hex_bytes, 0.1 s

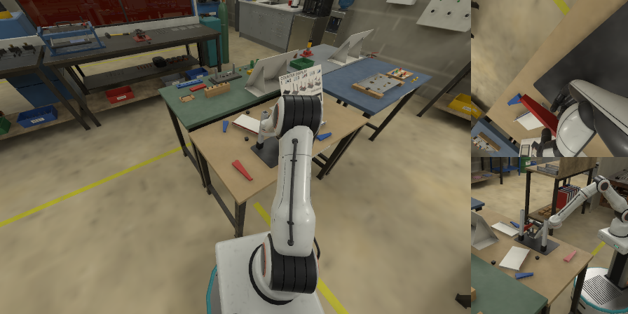R 378 657 789, 73 2 68, 4 100 -7, 26, tips 24 33 155, 23 100 157, 9 62 105, -14 58 93, -30 56 83. Base. Head -11 49. Camera 756, 0 76 65, 100 0 0

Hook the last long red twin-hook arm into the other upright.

8018007DB800800800D038008008008008008008008008008008008007FC7F180D800800800800800
